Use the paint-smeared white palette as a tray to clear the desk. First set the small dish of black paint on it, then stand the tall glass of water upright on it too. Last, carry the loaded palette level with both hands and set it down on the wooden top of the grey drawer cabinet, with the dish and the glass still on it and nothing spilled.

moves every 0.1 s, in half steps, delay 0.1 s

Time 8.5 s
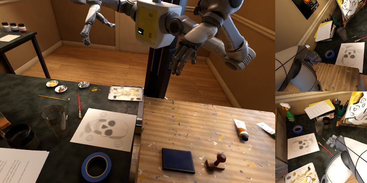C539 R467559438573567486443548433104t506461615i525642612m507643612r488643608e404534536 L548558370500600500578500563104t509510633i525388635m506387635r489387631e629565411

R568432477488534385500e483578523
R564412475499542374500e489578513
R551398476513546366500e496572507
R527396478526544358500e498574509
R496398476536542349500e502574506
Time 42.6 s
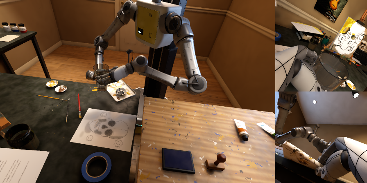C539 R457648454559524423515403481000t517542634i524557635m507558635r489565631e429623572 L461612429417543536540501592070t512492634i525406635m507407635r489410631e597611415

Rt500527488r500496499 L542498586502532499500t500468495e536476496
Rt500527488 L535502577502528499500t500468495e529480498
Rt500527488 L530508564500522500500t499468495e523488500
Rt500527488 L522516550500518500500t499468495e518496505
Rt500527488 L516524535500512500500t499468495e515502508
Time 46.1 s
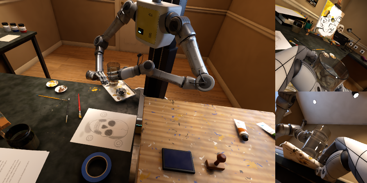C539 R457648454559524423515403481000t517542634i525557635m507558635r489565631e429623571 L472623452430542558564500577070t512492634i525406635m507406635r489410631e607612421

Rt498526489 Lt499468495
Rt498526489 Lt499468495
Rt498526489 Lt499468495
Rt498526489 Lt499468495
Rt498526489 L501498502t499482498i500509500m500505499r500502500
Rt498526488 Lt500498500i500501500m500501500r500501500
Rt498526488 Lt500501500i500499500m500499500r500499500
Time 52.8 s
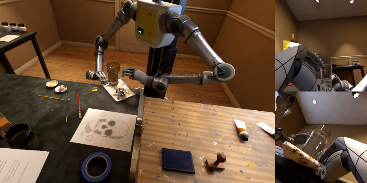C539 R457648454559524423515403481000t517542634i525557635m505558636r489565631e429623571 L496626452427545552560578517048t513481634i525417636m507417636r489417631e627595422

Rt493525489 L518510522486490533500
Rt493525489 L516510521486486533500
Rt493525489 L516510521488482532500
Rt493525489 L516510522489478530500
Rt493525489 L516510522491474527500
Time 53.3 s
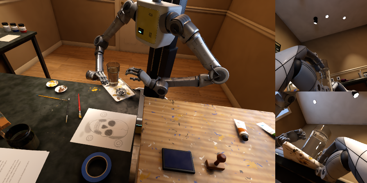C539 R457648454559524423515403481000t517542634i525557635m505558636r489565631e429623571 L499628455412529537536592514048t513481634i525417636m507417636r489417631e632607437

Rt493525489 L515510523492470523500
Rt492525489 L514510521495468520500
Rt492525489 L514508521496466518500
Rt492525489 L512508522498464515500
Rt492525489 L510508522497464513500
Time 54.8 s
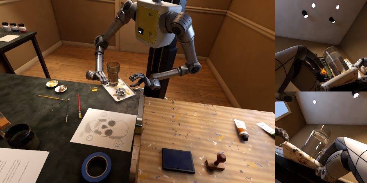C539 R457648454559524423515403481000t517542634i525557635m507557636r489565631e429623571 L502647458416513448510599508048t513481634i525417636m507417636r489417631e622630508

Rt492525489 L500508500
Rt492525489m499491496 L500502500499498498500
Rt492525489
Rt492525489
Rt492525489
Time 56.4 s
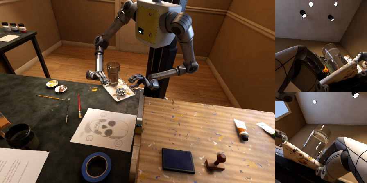C539 R457648454559524423515403481000t517542634i525557635m507557636r488565630e429623571 L499648456417514445511599508035t514474634i525423636m507424636r489423631e619632509

Rt492525489 L470500479t501497500i500505500m500504500r500505500
Rt492525489 L470500479t500497499i500503499m500502499
Rt492525489 L475500484t500501500i500502500m500501500r500501500e479516485
Rt492525489 L482500488t500499500m500501500r500501500e488512480
Rt492525489 L492498494t500492498i499506499m500503499e496506486
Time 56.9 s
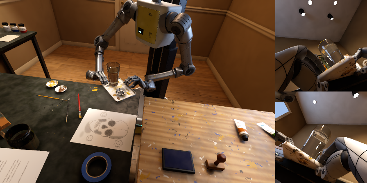C539 R457648454559524423515403481000t517542634i525557635m507557636r488565630e429623571 L492648452417514445511599508028t515472634i525428636m507427635r489427631e614636505

Rt492525489 Lt500501500i500500499m500501500e498502494
Rt492525489 Lt500500501i500499500
Rt492525489
Rt492526488i498487494m498490495 Lt500501500r500501500
Rt495535482i496481491m498487493r500495498 L501500502t500497500i500503500m500504500r500504500
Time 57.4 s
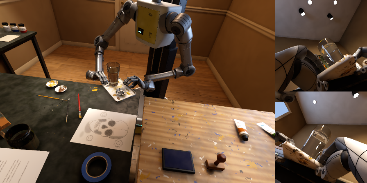C539 R457648454559524423515403481000t517542634i525557635m507557636r488565630e429623571 L492648451417514445511599508026t515470635i525428635m507428635r489428631e614636505

Rt495537481 L501502502t501494500i500505500m500505500r500505500
Rt495537481i495482492 Lt501495500i500505500m500505500r500505500
Rt495537480i495483492m500488494 Lt501495500i500505500m500505500r500505500
Rt495537480 Lt501495500i500505500m500505500r500505500
Rt495537480i495481491 L502500499i500505500m500505500r500505500
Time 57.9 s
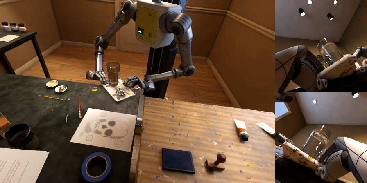C539 R457648454559524423515403481000t517542634i525557635m506557636r488564630e429623571 L492648451417514445511599508010t516463634i525436636m507437635r489437632e614636505

Rt495536480 Lt501496500i500505500m500505500r500505500
Rt495536481 Lt501496500i500506500m500505500r500505500
Rt495537480i495482491 Lt501495500i500506500m500506500r500506500
Rt495537481i494483492 L501498502t500499500i500503500m500501500r500505500
Rt495537481i496481491 Lt501486495i498507497m499503498r500504500
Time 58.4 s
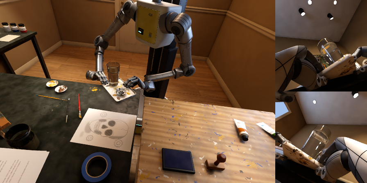C539 R457648454559524423515403481000t517542634i519557635m506557636r488564630e429623571 L492648451417514445511599508002t517460635i525442636m507442636r489443632e614636504

Rt495537481i500475487 Lt503471486i497514492m499507495r500505498
Rt494537481i501474486 Lt505460477i496520488m499511493r500507497
Rt494537481i498477488 Lt505461478i496520489m500510494r500508496
Rt494537480i497480490 Lt505461479i496520490m500510495
Rt494537480i496482491 L502498501498500501500t505462479
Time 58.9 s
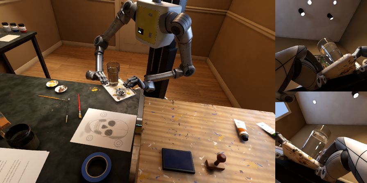C539 R457648454559524423514403481000t517542634i525556635m506557635r488564630e429623571 L492649451417514445512599507000t517458634i525444634m507443634r489444632e614636504

R501500504498500501500t494537480 L502496501t505461479
R501498504494500502500t494537481i496483492r501496499 L502494501494500502500t505461478
R501494504492500502500t494537481i494486494 L502492501492500502500t505461478r500507497
R501488502492500502500t494537480 L502486501492500502500t505461479
R501480502490500501500t494537480i495482491 L502480501492500502500t505461479
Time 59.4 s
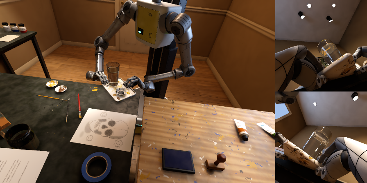C539 R457648454559521422515402485000t517542634i526557635m506556635r489562630e429624571 L492647451417510445511599502000t517458634i525444635m507444634r489445631e614637503

R501470502t494537480 L502472501492500502500t505461479
R502466501496500501500t494537480 L502466501t505461479
R500466500t494538480 L502466501t505461479
R501470502t494538480 L502470501t504461479
R501476502t494537480 L502476501t504461479
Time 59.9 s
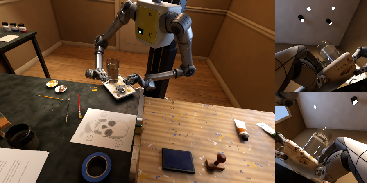C539 R457640454559518421515402489000t517542634i526557635m506556635r489562630e428622572 L491640451417508444510599499000t517458634i525444635m507444634r489446631e615636504

R501482502t494537480 L502484501t504461479m498508496
Rt494538480 L502490501t504461479
Rt494538480 Lt504461479
Rt494537480 Lt504461479
Rt494537480 Lt504461479r500506497
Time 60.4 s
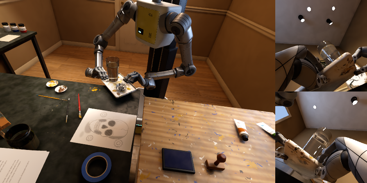C539 R457639454559518421515402489000t517542634i526557635m506556635r489562630e427622573 L491638451417508444510599499000t517458634i525444635m505444634r489446631e615636505

Rt495537480 Lt504461479
R502494501t495537480 L504494499t504461479
R504488499t495537480 L506490498t504461479
R505480497498500501500t495537480 L507480496t504461479
R509472494t495538480 L511472493498500501500t504461479r501507497
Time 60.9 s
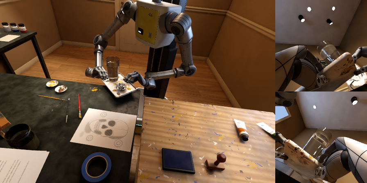C539 R457636453559518421515402489000t517542634i526557635m506556635r489562630e427621573 L492636450417508445510599499000t517458634i525444635m505444634r488446631e616635505

R512462491t495537480 L513464488t504461479
R515454486498500501500t495538480i494481491 L517454485498500501500t503461479
R518446483496500501500t495538480 L520444482498500501500t503461479m501508496
R521438480t495538480 L523438479t503461479
R524432475t495537481i493483492 L526434474496500501500t503461479
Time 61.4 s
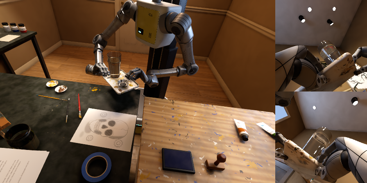C539 R462624449559517421515402490000t517541634i528556635m506556635r489562630e426620572 L496624446417508445511599498000t517458634i525444635m507444634r489446631e620633505

R528432472496500501500t495538481 L530434471t503461479m499507496
R530434467t495538480i493484492 L532434466t503461479e522488488
R534438464t495538480i491486494 L536436463t503461479
R537442461t496539480r500499500 L539442460t503461479i496519490r500508496
R540448458t496539480i492484493 L542448457t503461479
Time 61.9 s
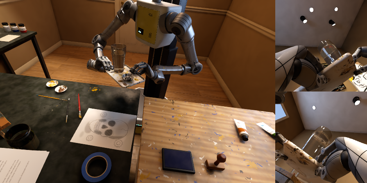C539 R469610440559516421515402491000t517542634i526558636m506555635r489561630e426619565 L504610437417507445511599497000t517458634i525443635m506444634r489446631e626629503

R543456453498502501500t495538480i494478489 L545458453t503461479i496520490
R547464452t495537480 L549466450t503462479m500507497r500506497
R549474450t496538480i491482491 L550472447t503461479
R550480447t495538480i493479489m499490495 L552480447t502462479
R551488445t495537480i495477488 L553488444t502462479
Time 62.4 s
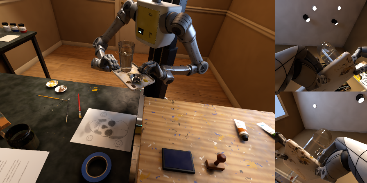C539 R482602425558516420515402491000t517542634i524557635m506555635r489561630e431621552 L517602422417507445511599497000t517458634i524443635m507444635r488447631e634624495

R553492442t495537480i497476487m500491495r500498500 L555494442498500501500t502462479
R553496442t495537480i495478489 L555496442t502462479e538466450
R553498442t495537480 L555498442t502462479e536464455
R553500444500502500500t495537480r500497499 L555498442t502462479
R553498444t495537480i495479489 L555498442t502462479
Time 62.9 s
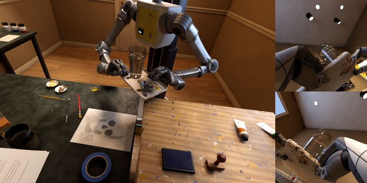C539 R496602409558516420515402491000t517542634i526557635m507555635r489560630e442622536 L531602406416507446511599496000t517458634i524443635m507444635r488447631e644615484

R552502447t495537480 L553500444t502462479
R548504448t495537480 L550502447t502462479
R543508453t495537481i495478489 L545506451t502462479
R540508456t495537481e534482449 L542510456t502462479
R536510463t495537481e523478456 L538510463t501462479r501507497
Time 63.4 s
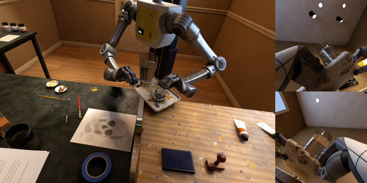C539 R508604396558516420515402491000t517542634i526557635m507555635r489560630e453620522 L543604392416507446511599496000t517458634i524443635m507444635r488447631e649608475

R530510471t495537480i494479489r500497499e516478460 L531510469501500502500t501462479
R521512480t495537481i494480490e513482470 L523510477t501462479
R515510486t495537481e510484477 L516508483t501462479r500507496
R510506491t495537481e507486481 L512506491t501462480
R507502496t495537480e503486487 L509502495t501462480
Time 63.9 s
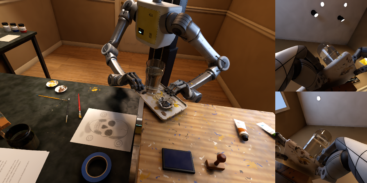C539 R513607390557516420515401491000t517541634i527557635m507555635r489560630e457616515 L547607387416507446510599497000t517458634i524443635m507444635r489447631e650605471

R504502501t496537480r500496499e499490490 Lt501462480
Rt496537480e498494494 Lt501462479
Rt496538480 Lt501462479
Rt496537481r499496498 Lt501462479
R499496504498500501500t496537481 Lt501462479
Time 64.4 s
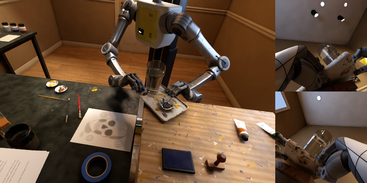C539 R513608390557516420515402491000t517541634i527557635m507555635r489560630e457615514 L548608386416507446510599497000t517458634i524443635m507444635r489447631e650605471

Rt496537481 L501498502498500501500t501462479
R499500504t496537481r500496498e497492495 L501500502t500462479
R499504504498500501500t496537481m498492496e494488491 L501502504t500462479
R499506504t496537481e495488491 L501506504498500501500t500462480
R499506504t496537481m499492496e496492493 L501508504t500462479
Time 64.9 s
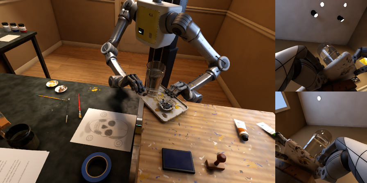C539 R513609390557516419515401492000t517541634i527557635m505555635r489560630e456614513 L548609386416506446510599496000t517458634i524443635m507444635r489447631e650605471

R499506504502500501500t496538481e494492493 L501506504502500499500t500462479
R499504504506500500500t496538481m500493497e489492497 L501504504508500500500t500462479
R499500504510500499500t496538481m499492496e485492500 L501500504510500499500t500462479
R499500504510500499500t496538480 L501500504512500499500t500462479
R499498504510498499500t496538480m500492496e485492500 L502498501512500499500t500462479
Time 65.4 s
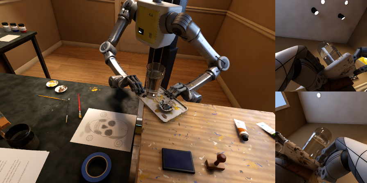C539 R513611390557520420515402486000t517541634i527556635m506555635r489561630e453613514 L548611386416510447511599502000t517458634i524444635m507444635r489446631e650605472

R499500504510498499500t496538480e485488498 L502498501510500499500t500462479i497519491
R499500504508500500500t496538480m500492496 L501498504506500500500t500461479i497518491
Rt496538481e493492498 L501498504504500501500t500461479m499507497
Rt496538481r500493497 Lt500461479
Rt496538481 Lt500461479
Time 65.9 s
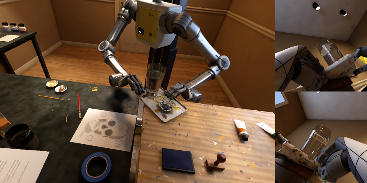C539 R513611390557524421514403481000t517541634i527555635m506556636r489562630e451611514 L548611386416513447511599507000t517458634i522444634m506444635r489445631e650605472

Rt496538481 Lt499461479m500507496
R501496502500500500500t496538481r500494497 Lt499461479
Rt496538480 Lt499461479r500509495
Rt496538480 Lt499461479
Rt496539480r500495498 Lt499461479
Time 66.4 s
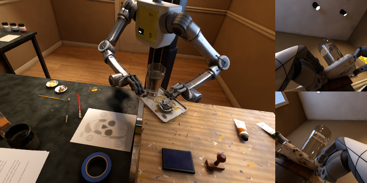C539 R513611390556523421515403482000t517540634i527555635m506556635r489562629e451611514 L548611386416513447511599507000t517458634i522444634m507444635r488445631e650605472

Rt496539480 Lt499461479
R501496504500500500500t496539480 Lt499461479
Rt496539480 Lt498461479
Rt496539480 Lt498461479
Rt496539480 Lt498461479
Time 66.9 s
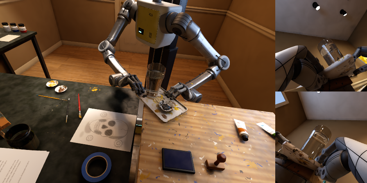C539 R513611390556523421515403482000t517541634i527555635m506556635r489562629e451611514 L548611386416513447511599507000t517458634i522444634m507444635r488445631e650605472

Rt496539480 Lt498461479e502494493
Rt496539480 Lt498461479e510476477
Rt496539480 Lt498461479e517460462
Rt496539480 Lt498461479r501509495e518450452
R499498502t498528488i495487494m500495498r500496498 Lt497461479e514452453
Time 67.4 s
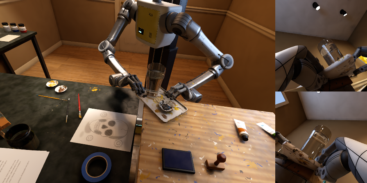C539 R513611390556523421515403482000t517540634i527555635m506556635r489562629e451611514 L548611386416513447511599507000t517458634i522444634m507444635r488445631e653597466

Rt498509497i498496498m500498499r500499500 Lt497461479
Rt500499500i501500500m500501500r500501500 L501496502504500501500t497461479r501508496
Ri501501500 L501496504506498500500t497461479i499517492
Rt500500499i501501500m500501500r500501500 Lt497461479
Rt500500499m500501500r500501500 L501496504504500501500t497461479
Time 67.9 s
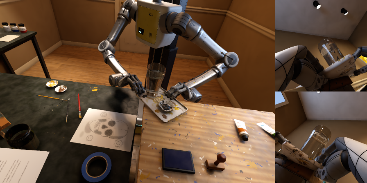C539 R513611390556523421515403482003t516538634i527557635m506557636r489563630e451611514 L548611386417514447511599509000t517458634i521444634m507444635r489444631e654594464

Rt500498500i500503500m500504500r500504500 Lt497461479i500518491
Rt499494500i501508500m500510500r500508500 Lt497461479i500519491
Rt499491500i499513500m500512500r500513501 L501496502500500500500t496461479i500518492
R501500504t498490500i499513500m500512500r500514501 Lt496461479i497513494
R498502507502498499500t499491500i498511500m500510500r500512501e491490496 Lt496461479
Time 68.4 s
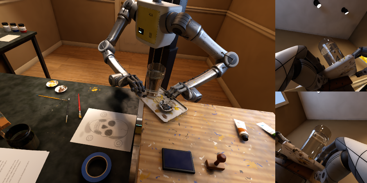C539 R513611390556524421515403482023t515530634i527569635m506569636r489576630e451611514 L548611386416515447511599510000t517459634i522445635m507444635r489444631e655594463

R492500517t499496500r500506501e476488504 Lt496461479i499516492
R483498528e469496517 Lt496461479
R470496541r500499500e464508535 Lt496461479e500496494
R460496552500502500500r500498500e459512548 Lt496461479
R451494555500504500500r500497500e459516557 L501498504501496502500t496461478
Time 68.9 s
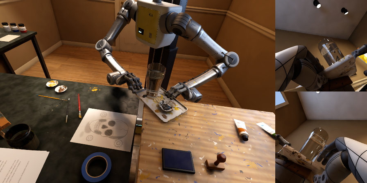C539 R506611399556525421514403480034t514526634i525575635m506576636r489581631e443612521 L548611386416515447511599509000t517459634i522445634m507444635r489444631e655593463

R446490552499506498500r500497500e464518559 L503498503501494502500t496461478
R442490545499510498500r500497500e473522559 L505496505502490499500t496461479
R438486540500514500500r500497500e481522559 L507496504502484499500t496461479r500509495
R438484540500514500500e490528561 L508496506500478500500t496461479
R438484540498514501500 L508498506500476500500t495461478
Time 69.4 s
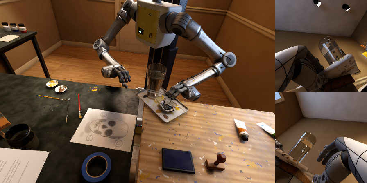C539 R492609408549525416512403478034t514526634i525575635m506576636r489577631e436618538 L549611386422515439510599511000t517459634i522445634m507443635r489444631e654598470

R436486538498514501500 L510498506500472500500t495461478r500508496
R435486536498516501500 L512496505500470500500t495461479m499508496
R439488535499514498500 L512496505500470500500t495462479
R447488533499512498500 L509496504500470500500t495461479
R459490526500510500500 L509498504500470500500t495461479
